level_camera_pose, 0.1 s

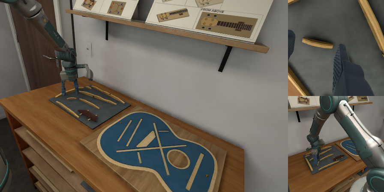R -375 494 843, 12 99 3, 94 -12 33, 62. Base. Camera 548, 7 47 88, 99 -14 0
R406624461512599503594488533062 B500500500

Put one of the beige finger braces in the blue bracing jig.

R406624461511599503594488533062
